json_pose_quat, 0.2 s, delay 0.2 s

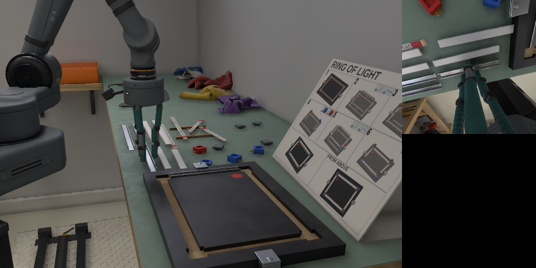R 344 -147 24, 0 0 -100, -26 -97 0, 27. Base. Camera -425 -749 381, 83 47 -30, 50 -87 0
{"arm": {"position": [0.344, -0.147, 0.024], "rotation": [0.000, -0.991, 0.130, 0.000], "gripper": 0.027}, "base": [0.000, 0.000, 0.000]}

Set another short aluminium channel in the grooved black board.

{"arm": {"position": [0.333, -0.174, 0.076], "rotation": [0.002, -0.984, 0.178, -0.006], "gripper": 0.019}}
